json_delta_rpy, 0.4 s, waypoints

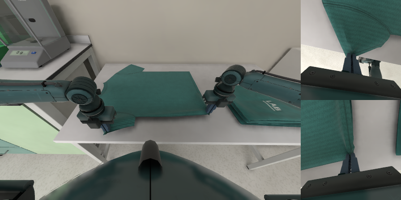R 434 -302 53, 1 0 -100, -2 -100 0, 4. L 323 185 74, 0 0 -100, -1 -100 0, 3. Base. Head 0 46. Camera 112 0 463, 70 0 -72, 0 -100 0

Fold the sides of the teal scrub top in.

{"right": {"position": {"x": -1.0, "y": -0.1, "z": 0.7}, "rotation": {"roll": 0.0, "pitch": -0.1, "yaw": 0.0}, "grip": 0.02}, "left": {"position": {"x": -1.1, "y": 0.1, "z": 0.5}, "rotation": {"roll": 0.0, "pitch": -0.1, "yaw": 0.0}, "grip": 0.01}, "base": {"forward": -69.9, "left": 1.9, "turn_left": 0.0}}
